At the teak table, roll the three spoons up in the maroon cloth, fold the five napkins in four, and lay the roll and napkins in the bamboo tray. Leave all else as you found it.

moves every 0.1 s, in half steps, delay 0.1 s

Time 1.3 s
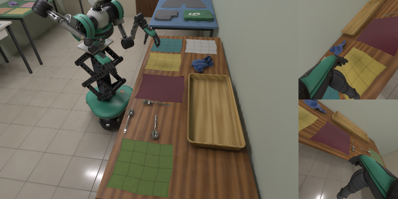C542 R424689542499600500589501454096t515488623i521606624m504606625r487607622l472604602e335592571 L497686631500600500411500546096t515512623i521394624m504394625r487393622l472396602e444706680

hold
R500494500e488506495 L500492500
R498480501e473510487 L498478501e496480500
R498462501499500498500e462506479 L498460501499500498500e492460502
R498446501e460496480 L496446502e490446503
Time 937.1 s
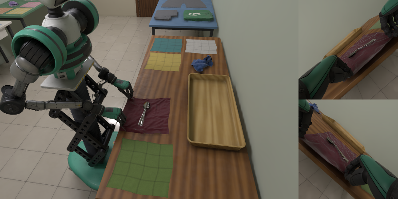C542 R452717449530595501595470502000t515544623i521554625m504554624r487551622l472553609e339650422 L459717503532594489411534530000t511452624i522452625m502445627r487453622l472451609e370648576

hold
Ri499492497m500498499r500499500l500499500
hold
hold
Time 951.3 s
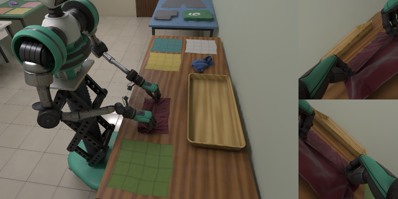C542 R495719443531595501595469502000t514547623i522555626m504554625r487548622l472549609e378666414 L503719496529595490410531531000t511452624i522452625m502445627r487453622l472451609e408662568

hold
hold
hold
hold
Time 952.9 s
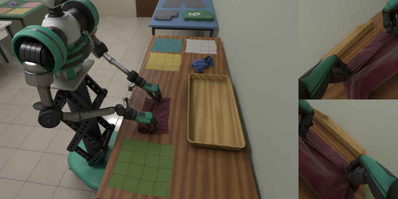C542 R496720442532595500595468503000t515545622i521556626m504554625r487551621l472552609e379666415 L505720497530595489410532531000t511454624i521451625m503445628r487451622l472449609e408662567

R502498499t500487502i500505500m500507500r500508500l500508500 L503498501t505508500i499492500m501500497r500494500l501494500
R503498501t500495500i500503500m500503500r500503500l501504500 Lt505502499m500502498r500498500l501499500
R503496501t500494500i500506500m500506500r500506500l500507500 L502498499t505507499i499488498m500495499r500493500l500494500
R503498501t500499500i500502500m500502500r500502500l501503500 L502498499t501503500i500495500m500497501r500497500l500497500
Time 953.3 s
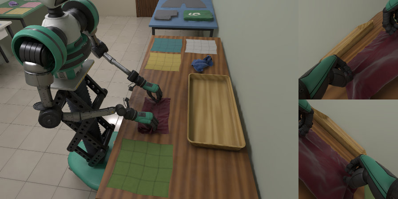C542 R497720441532595500595468503011t515533624i521560625m504560625r487560622l472561609e379666415 L505720497530595489410532531001t516462624i520445625m504446624r487445621l473443609e409662567

R504496500t500495500i500505500m500505500r500506500l500506500 L504496498t499507500i501494500m500492501r500493500l500494500
Rt500497500i500502500m500502500r500503500l500503500 L504496500m500494501r500495500l500494500
R504496500t500495500i500504500m500504500r500505500l500505500 L504496500t499508500i500494500m500491500r500491500l500492500
R504494500t500498500r500502500l500502500 L504496500t499502500i500498500m500497500r500497500l500496500
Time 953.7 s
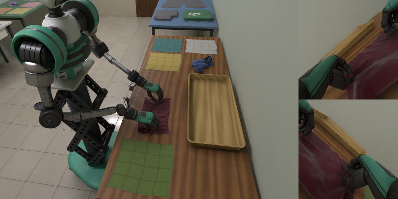C542 R497720441532595500595468503019t515529624i521564625m504564625r487565622l472567609e380666415 L506719497530595489410532531015t516468624i521438625m504439625r487438621l473436609e410662567

R506492499501500497500t500497500i500504500m500504500r500503500l500503500e506498490 L506494499t499505500i500495500m500494500r500494500l500494500
R506492499e504498491 L508492498501500497500m500497500r500497500l500497500
R508492498t500497500i500503500m500503500r500503500l500503500 L508490498t500505500i500495500m500495500r500496500l500495500
R508490498t500497500l500503500 L508488498498500496500t500503500m500498500
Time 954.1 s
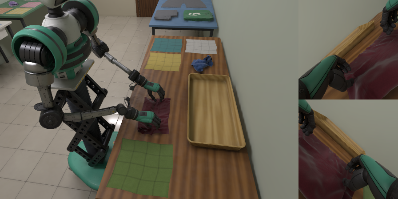C542 R499718441533594501594467502026t515526624i521568625m504568625r487568622l472570609e381666413 L508718496531594490411533531026t515473624i521433625m504433625r487432622l473430609e411662567

R511486499i500502500m500502500r500502500 L509484500498500496500t500503500m500498500r500498500
R513482500499500503500t500497500i500502500m500502500r500502500l500502500 L509482500498500496500i500498500m500498500r500497500l500498500
R520478499499502507500t500498500 L509476500498500496500r500498500
R521476498499502512500t500498500i500502500m500502500r500502500l500502500 L510474502499500494500t500502500i500498500m500498500r500498500l500498500
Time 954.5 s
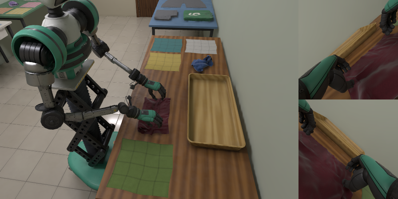C542 R501715441532595500595468502032t515523624i521570625m504570625r487571622l472573609e383666413 L509715496533594489411535530032t515477624i521430625m504430625r487429622l473427610e411662567

R524472499500502513500 L511470503498500492500
R524472499501502515500t500498500i500502500m500502500r500502500l500502500 L511468503498500492500t500502500i500498500m500498500r500498500l500498500
R524472499500502518500m500501500 L511468503496500493500e495500503
R524474499500502518500t500498500m500501500r500502500l500502500 L511470503496500493500t501502500m500498500r500498500l500498500
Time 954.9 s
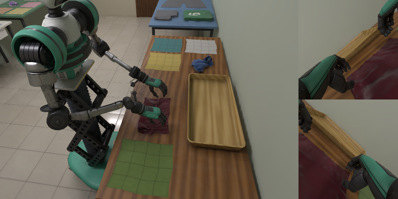C542 R506710441523597500597477501035t515522624i521572625m504572625r487573622l472575609e390666411 L512709497538592488413540530036t514478624i521428625m504428625r487427622l473425610e411661569

R522476500499502516500i500501500m500501500 L508472503496500493500
R520478499500502513500t500498500i500502500m500502500l500502500 L508474503t500502500i500499500r500499500l500498500
R515484499500502509500 L505482502500500496500m500499500r500499500
R509490500499502507500i500501500m500501500 L503488501
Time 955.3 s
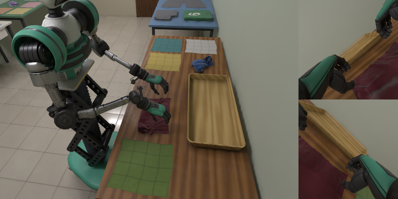C542 R509706441512599500599488499039t514520624i521574625m504574625r487574622l472577609e399665411 L513704497542590486415544529039t515480624i521427625m504426625r487426622l472423610e411661570

R504494500500500504500 L501494502499500498500
hold
L500500500
hold
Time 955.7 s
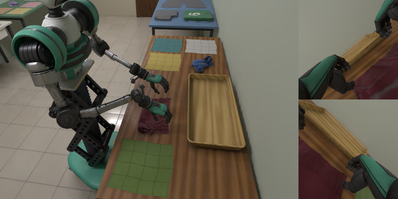C542 R510705441510600500600490499040t514519624i521575625m504575625r487574622l472577609e402664412 L514703498543589486416545529040t515481624i521426625m504426625r487425622l472423610e411661570

hold
R501500497500494500500 L500494500499500498500
R502500495498486501500t501501500l500499500 L499488503498500496500i500499500r500501500l500501500
R504500491499474503500i500499500m500499500 L501480506499500494500i500500501
R504500491500466504500i500501500m501500500 L500474509499500494500i500499500
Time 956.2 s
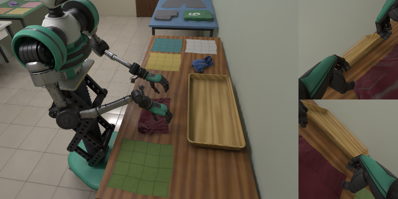C542 R510705440510600500599490505040t515519624i521575625m504575625r487574622l472577609e402664410 L514701498544588485416547529040t515481624i521426625m504426625r487425622l472423610e410661570

R505500488501464506500i500499500m500499500 L500470509498500492500t500496500i500502500m500501500
R505500488498464505500i500501500 L500472509496500493500t500499501i500501500
R504498491500470504500t500504500i500498500m500499500 L501478506496500493500t500497500i500503500
R503500494499478503500t500501500i500499500 L500484504t500501500i499500500
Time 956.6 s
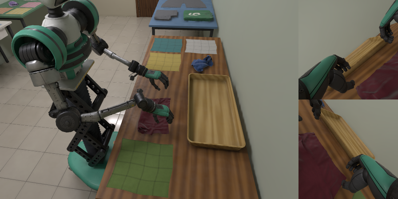C542 R511705438506600501595494530039t515520624i521574625m504574625r487574622l472576609e406660402 L514696499548586483419551528037t515479624i521427625m504426625r487426622l472424610e409660572

R501500497 L499490503i500499500
R501500497500496500500t500498500 Li500499500e493504495
hold
hold
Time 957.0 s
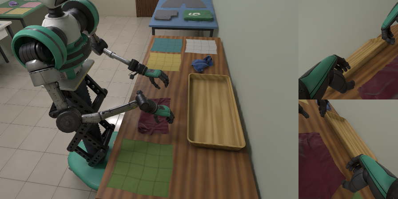C542 R512705437505600501593495537037t515521624i521573625m504573625r487574622l472576609e408658399 L514694500549585483419552527038t515479624i521427625m504427625r487426622l472424610e408660573

hold
L502498499499500498500
L507492496497500495500e503500501
L514480493494502489500e507498501
L524462485491506482500e512500498
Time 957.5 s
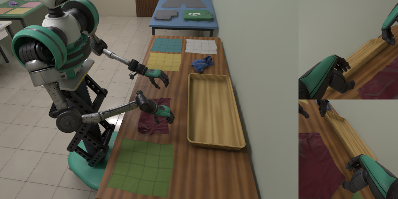C542 R512705437505600501593495537038t515520624i521573625m504573625r487574622l472576609e408658399 L515693500551584482420554527038t515479624i521427625m504427625r487426622l472424610e407660572

L531448477487510475500e513500495
L532436470484514470500e519502493
L529426460482522466500e523500492
L521426450485530467500e525502492
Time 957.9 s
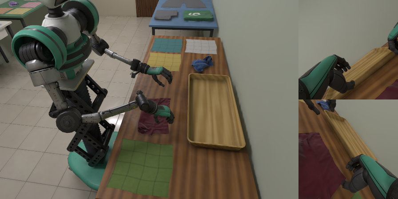C542 R512705437505600501593495537038t515520624i521573625m504573625r487574622l472576609e408658399 L521683495562574473431568527038t515479624i521427625m504427625r487426622l472424610e411660571

L511430443487538471500e528502490
L497444438492546475500e530500489
R500498500 L485464438501552484500e532498488
L478486441510554493500e536498486
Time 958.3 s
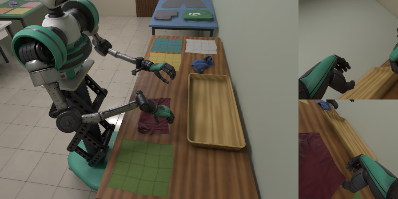C542 R512705437505600501593495537038t515520624i521573625m504573625r487574622l472576609e408658399 L523669483565557451454582535038t515479624i521427625m504427625r487426622l472424610e416660570

L474514450522552507500e537496485
L474540468533546519500e538496487
L482558491539536527500e537492489
L491570514546526532500e537492489
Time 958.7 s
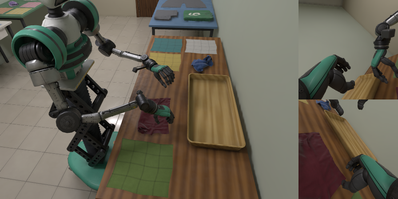C542 R512705437505600501593495537038t515520624i521573625m504573625r487574622l472576609e408658399 L518671473545565439469575558038t515479624i521427625m504427625r487426622l472424610e423659567

L500572534551512537500e535490489
L506570551553500538500e533490490
L512562562550490535500e529490491
L516550566548484531500e528492492
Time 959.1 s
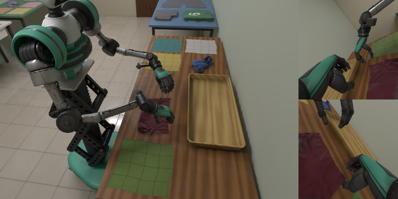C542 R512705437505600501593495537038t515520624i521573625m504573625r487574622l472576609e408658399 L516686479520590462462543582038t515479624i521427625m504427625r487426622l472424610e430658565

L516536566541480526500e524492494
L514526558535478520500e518494495
L512518548527482513500e513494495
L508510532518488509500
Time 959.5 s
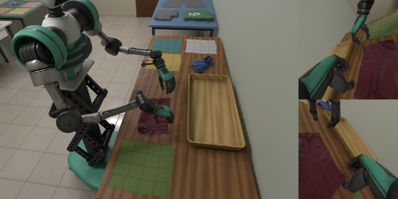C542 R512705437505600501593495537038t515520624i521573625m504573625r487574622l472576609e408658399 L519695493504599491446510584038t515479624i521427625m504427625r487426622l472424610e435656564

L504504516509494504500
hold
L500500500
L500498500500500500500
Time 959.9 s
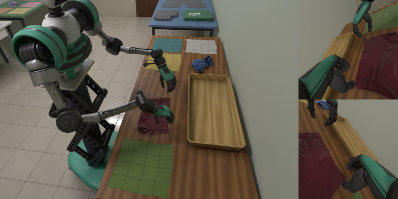C542 R512705437505600501593495537038t515520624i521573625m504573625r487574622l472576609e408658399 L520697498501600499441501581038t515479624i521427625m504427625r487426622l472424610e436655564

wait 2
R500502500500498500500 L500504500
R500506500500496500500 L500512500
R500512500501492502500 L499522498
R500518500499488503500 L499530498
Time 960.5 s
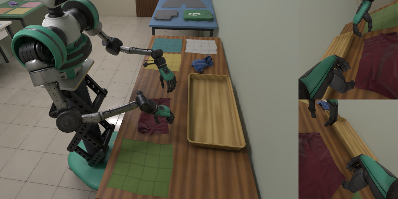C542 R512705437505600502592495538038t515520624i521573625m504573625r487574622l472576609e409658399 L520698498501600499441501581038t515479624i521427625m504427625r487426622l472424610e436656564

R500522500499486503500 L498538501
R500524500499484503500 L498544501
R500526500499482503500 L500546500
R500526500498482501500 L500544500
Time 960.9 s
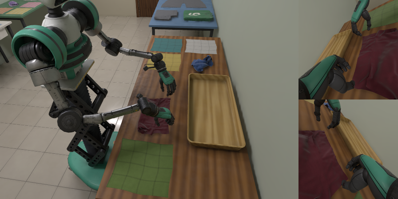C542 R512710437503600502589497546038t515520624i521573625m504573625r487574622l472576609e411657399 L520705498500600499441501581038t515479624i521427625m504427625r487426622l472424610e435657562

R500524500498484501500 L500540500
R500520500499486503500 L500536500502498499500
R500514500499488503500 L500528500
R500510500498492501500 L498520501500500500500
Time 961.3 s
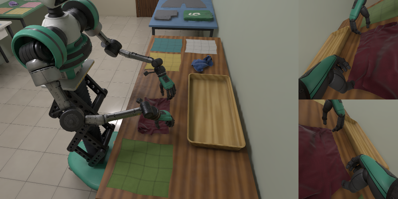C542 R512715437501600501583499556038t515520624i521573625m504573625r487574622l472576609e413655399 L520713498500600499441501581038t515479624i521427625m504427625r487426622l472424610e434657560

R498506501500496500500
hold
hold
L500500500
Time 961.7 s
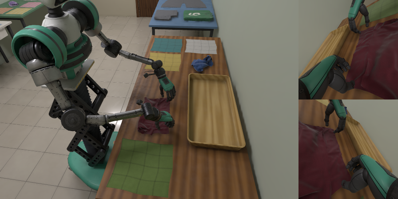C542 R512716438501600501580499559038t515520624i521573625m504573625r487574622l472576609e414655399 L520716498500600499441501581038t515479624i521427625m504427625r487426622l472424610e434658560

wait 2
R500502500 L500502500
R500506500 L500504500
R500508500 L499508498
R500510500 L499510498
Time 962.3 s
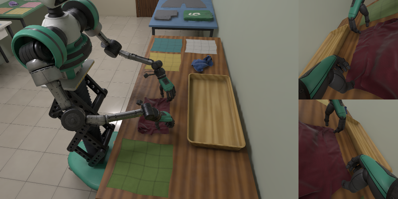C542 R512717437501600501581499559038t515520624i521573625m504573625r487574622l472576609e414655399 L520717498500600499441501580038t515479624i521427625m504427625r487426622l472424610e434658560

R500512500 L500512500
R500514500 L500512500
R500514500 L500514500
R501512502 L500514500
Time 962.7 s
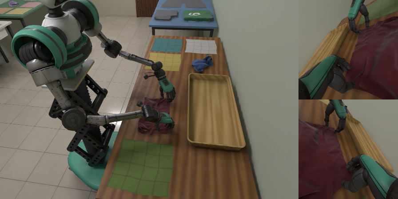C542 R512719437500600501581499559038t515520624i521573625m504573625r487574622l472576609e414655400 L520719498500600499441501581038t515479624i521427625m504427625r487426622l472424610e434658559

R498510501 L500512500
R498510501 L500508500499500498500
R500508500 L500506500
R500504500501500497500 L500504500
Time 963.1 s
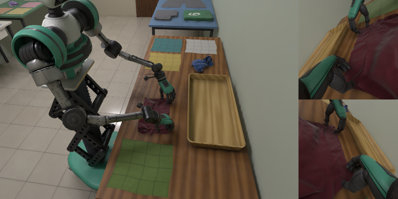C542 R512722437500600501581499559038t515520624i521573625m504573625r487574622l472576609e415656400 L520722498501600499441501581038t515479624i521427625m504427625r487426622l472424610e434658558

hold
R500504500500500500500t500501500
R500504500
Lt500500501
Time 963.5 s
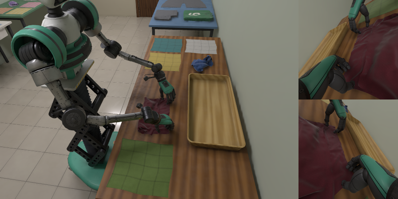C542 R512722437501600501581498559038t515520624i521573625m504573625r487574622l472576609e415656401 L520722498501600499441501580038t515480624i521427625m504427625r487426622l472424610e434658558

hold
Rt500502500i500498500m500499500r500498500l500498500 Lt500499500i500502500m500501500r500502500l500501500
Rt500506500i500497500m500498500r500494500l500494500 L497506499t501494499i500503500m500502500r500507500l500506500
R499502503t501514497i500493499m500496499 Lt501487497i500507499m500504499l500507500
Rt502524494i499489497m500493498r500495500l500495500 L496504497t502480495i500510498m500506498
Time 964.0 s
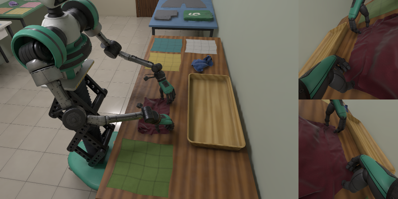C542 R512722437501600501580499559036t515521624i521572625m504572625r487572622l472574609e415656401 L520722498501600499441501580037t515479624i521428625m504427625r487428622l472425610e434658558

R499502503t502524493i499488497m500492498r500496500l501496500 Lt502478494i500511497m500507498r500502500l500503500
R499500503t501514496r500496500l501496500 L496502497i500509498m500506499r500503500l500503500
Rt499485505i501506503m500502502r500501500l500501500 Lt500494499r500504500l500504500
Ri501508503m500503502l500502500 L496500497t500502502i500501501m500502501r500505500l500505500
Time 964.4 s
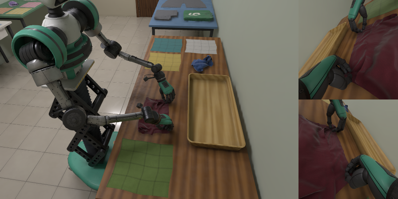C542 R511722438501600501580499559001t517546618i520559622m504564623r487566622l473568609e414656401 L519722497501600499441501580004t517456619i521440623m504435623r487434622l472432610e434659558

R499500503t499484505i501506503m500502502r500501500l500501500 Lt499505503i500499501r500504500
Ri500502501 L496500497t499506503m500501501r500504500l500504500
R497502504t499499501i500498500m500498500r500497500l500498500 Lt499505502i500499501
Rt500504499i500497499r500494500l500494500 Lt499505502i500498501r500501500l500501500
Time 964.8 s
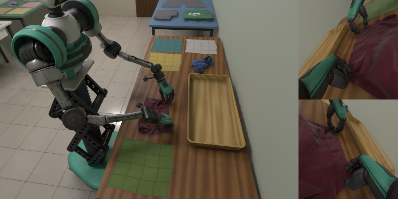C542 R511722439501600501581499559022t515529624i521566626m504567625r487567622l473569609e414656401 L519722497501600499441502580006t516459621i521441623m504437624r487439622l472437610e434659558

R496502502t501509498i500495499m500498499 L499502498t499508503i500497502m500499502r500496500l500496500
R496502502t502516496i499492498m500496499r500496500 L496502497i500496501m500499501
R497502504t502519494i499491497m500495498l500498500 L496502497t500505502i500498501m500500501r500498500l500499500
Rt502520492i499490496m500494498r500498500 Lt501498500i500501500r500505500l500505500
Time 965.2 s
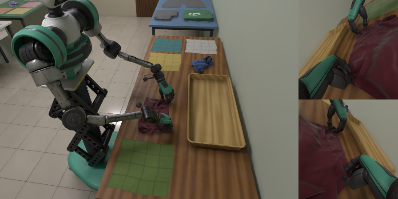C542 R511722439501600501580499559010t516537622i521561625m504564625r487561622l473563609e414656401 L518722497501600499441502580013t515465624i521438625m504437625r487437622l472435610e433659558

R499500503i500492497m500495498r500497500l500498500 L496504497t501493498i500504499m500502499
R499498503l500498500 Lt502487496i500507498m500504499r500505500l501505500
R499498503t501506498i500493498m500498500l500497500 L495504496t502484494i500508497m500505498
R499500503t499486506i500502502m500501503r500501500l500500499 Lt502482492i499510497m500505498
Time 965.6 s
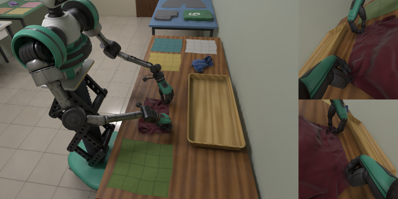C542 R510722440501600501580499559000t516549618i521557623m504558622r487559622l472561609e414657401 L518722496501600499441502580005t515460622i521441624m504439624r487442622l472440610e433659558

R499500503t499487506i500501502m500500503r500499500l500499500 L496502497t502484493i499509497m500504499r500501500
Ri500500502 Lt502483492i499510496m501504498
R499500503t501504499i500499500m500499500r500496500l500496500 L497502499t503483492i500511496m501505499r500501500l500501500
R499502503t502516494i500493497m500497498r500496500l500496500 L498502496t503483492i500512496r500502500
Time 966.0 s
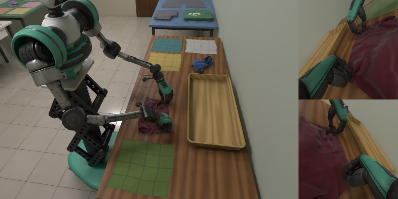C542 R510722440501600501580499559004t515539624i521558625m504557625r487558622l472560609e414657401 L517722496501600499441502580000t515455621i520442624m504442624r487443622l473441610e433659558

R497502504t503524490i500489495m500494497l500496500
Rt503522490i500490495 L496502497t503483492i499513496m500505498l500502500
R499500503m500496498 Lt503482492m500505498r500501500
Rt500491504i499502501m500502502r500497500l500498500 Li499513495r500501500
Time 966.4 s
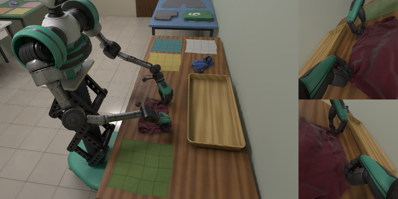C542 R510722441501600501580499559000t515549621i522556624m504554623r487554622l472556609e413657401 L517722495501600499441502580000t516455621i521442625m505443624r487445622l473442610e433659558

Rt500494504i499499501m500498502r500494500l500495500 Li499514495m500506498r500502500l500501500
R500500500t500496503l500495500 Lt503481491l500501500
Rt500501501i500497500m500496500r501495499l501495500
Rt500503500i500496500m500495500 Li500515494m500506497l500501500
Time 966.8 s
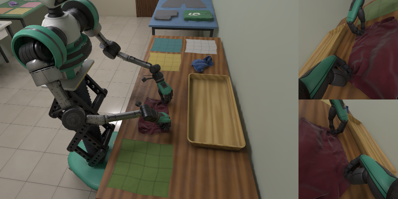C542 R510722441501600501580499559000t515544624i521556625m504553625r487549622l472551609e413657401 L517722495501600499441502580000t515455622i520442625m504444625r487447622l473444610e432659558

Ri500495500m500495500r500499500 L500504500r500501500
Ri500495500m500495500 Ll500501500
Ri500494499
Ri500493498m500497499 Lt503481491
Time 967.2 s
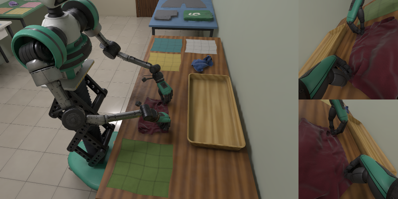C542 R510722441501600501580498559000t515543625i521554626m504550626r487547622l473549609e413657401 L517722495501600499441502580000t515454621i522444625m504444625r487448622l473445610e432659558

Rt501509497i499494498m500497498
Rt502520492i498489496m501494497
Rt504529486i498484493m501491495
Rt504528486 Lm501507497l500501500
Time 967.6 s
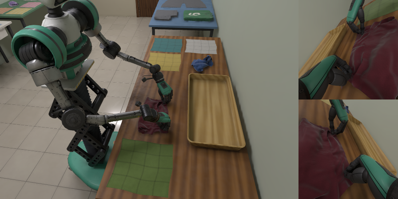C542 R510722441501600501580499559000t514545624i521552626m504548625r487547622l473549609e413657401 L517722495501600499441502580000t515453621i522444625m504443625r487448622l473446610e432659558

hold
Rt503521489
Rt503514493i495491496 Lm500507497
Rt503513493
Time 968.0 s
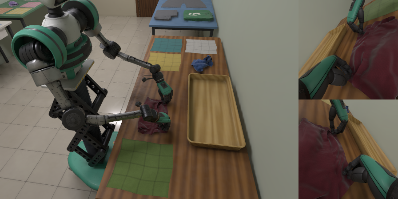C542 R510722441501600501580499559000t515558619i524547624m504543623r487547622l473549609e413657401 L517722495501600499441502580000t515453622i522444625m504443625r487448622l472447610e432659558

hold
Ri496489495
Li498513495
hold
Rt503513493
Lt504481490r500501500
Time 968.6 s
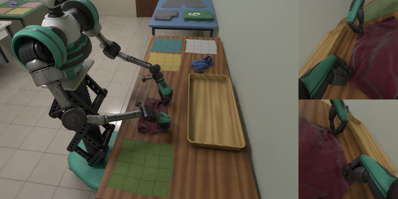C542 R510722441501600501580499559000t515559619i525545624m504543623r487547622l473549609e413657401 L517722495501600499441502580000t514453622i521445625m504444625r487448622l472447610e432659558

hold
hold
hold
hold
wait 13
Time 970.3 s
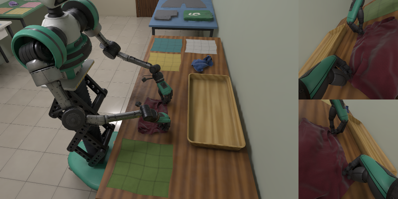C542 R510722441501600501580499559000t515560619i525545624m504543623r487547622l473549609e413657401 L517722495501600499441502580000t514453622i521445625m504444625r487449622l472447610e432659558

hold
hold
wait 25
R500498500 L501500502
R500494500 L501498502
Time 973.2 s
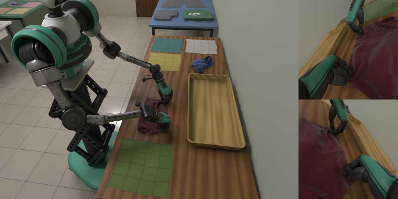C542 R510722441501600501580499559000t515560619i525545624m504543623r487547622l473549609e413657401 L517722495501600499441502580000t514453622i521445625m504444625r487449622l472447610e432659558

R500494500 L501496502
Li499514494
hold
hold
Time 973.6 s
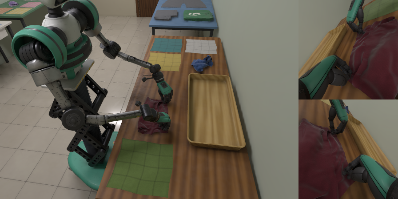C542 R510721441501600501580499559000t515560619i525545624m504543623r487547622l473549609e413657401 L517721495501600499441501580000t514453622i521445625m504444625r487449622l472447610e432659558

hold
hold
hold
hold
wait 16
